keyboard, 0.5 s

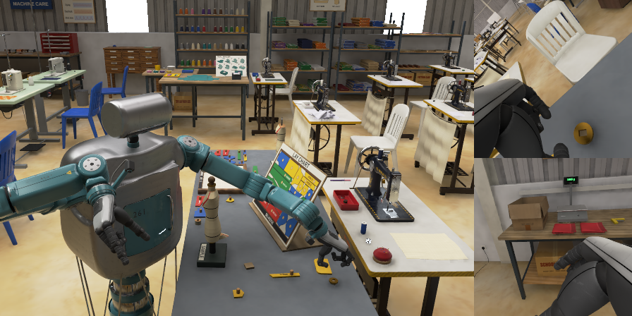R -222 496 813, 69 70 -18, -22 -3 -98, 63, tips 15 -6 125, 15 100 126, 6 44 74. L 332 808 1205, 0 100 0, -100 0 -3, 25, tips 16 -18 108, 16 -74 107, 6 -43 72. Base. Camera 854, 0 33 94, 100 -1 0

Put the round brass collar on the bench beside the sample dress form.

L> a2 f18 s17 q1 thumb -1 0 0
